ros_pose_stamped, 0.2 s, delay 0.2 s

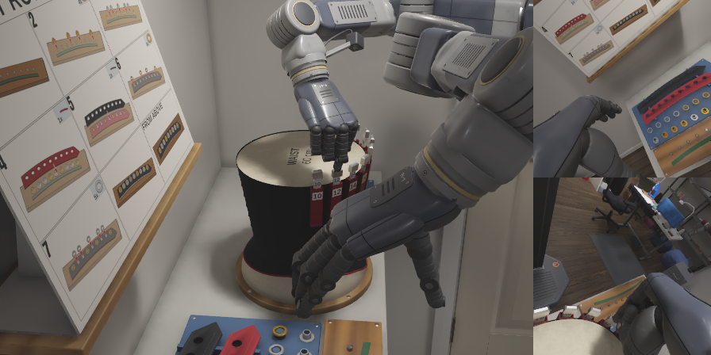R 477 -30 283, 0 0 -100, -55 83 0, 0, tips 21 43 80, 18 45 123, 6 44 74, -10 40 66, -22 39 60. L 429 394 362, 0 0 -100, -100 0 0, 96, tips 15 12 123, 21 -106 124, 4 -106 125, -13 -107 122, -28 -104 102. Base. Camera 445 861 728, 14 -87 -46, -99 -14 -5
right_pose: {position: {x: 0.4769, y: -0.0296, z: 0.2827}, orientation: {x: -0.289, y: 0.957, z: 0.001, w: 0.002}}
right_gripper: {position: 0.0000}
right_thumb: {thumb_x: 0.0212, thumb_y: 0.0435, thumb_z: 0.0804}
right_index: {index_x: 0.0177, index_y: 0.0447, index_z: 0.1234}
right_middle: {middle_x: 0.0060, middle_y: 0.0437, middle_z: 0.0741}
right_ring: {ring_x: -0.0098, ring_y: 0.0404, ring_z: 0.0660}
right_little: {little_x: -0.0221, little_y: 0.0387, little_z: 0.0597}
left_pose: {position: {x: 0.4292, y: 0.3944, z: 0.3620}, orientation: {x: 0.707, y: -0.707, z: -0.001, w: 0.001}}
left_gripper: {position: 0.0960}
left_thumb: {thumb_x: 0.0150, thumb_y: 0.0120, thumb_z: 0.1231}
left_index: {index_x: 0.0211, index_y: -0.1057, index_z: 0.1242}
left_middle: {middle_x: 0.0040, middle_y: -0.1062, middle_z: 0.1253}
left_ring: {ring_x: -0.0126, ring_y: -0.1069, ring_z: 0.1215}
left_little: {little_x: -0.0282, little_y: -0.1044, little_z: 0.1022}
base: {forward: 0.0000, left: 0.0000, turn_left: 0.000}

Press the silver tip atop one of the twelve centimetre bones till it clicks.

right_pose: {position: {x: 0.4932, y: -0.0214, z: 0.3025}, orientation: {x: -0.219, y: 0.976, z: 0.000, w: 0.000}}
right_thumb: {thumb_x: 0.0213, thumb_y: 0.0445, thumb_z: 0.0804}
right_index: {index_x: 0.0164, index_y: 0.0500, index_z: 0.1252}
right_middle: {middle_x: 0.0060, middle_y: 0.0437, middle_z: 0.0740}
right_ring: {ring_x: -0.0094, ring_y: 0.0397, ring_z: 0.0668}
right_little: {little_x: -0.0226, little_y: 0.0390, little_z: 0.0605}
left_pose: {position: {x: 0.4303, y: 0.3932, z: 0.3625}, orientation: {x: 0.707, y: -0.707, z: -0.001, w: 0.001}}
base: {forward: 0.0001, left: 0.0000, turn_left: 0.000}
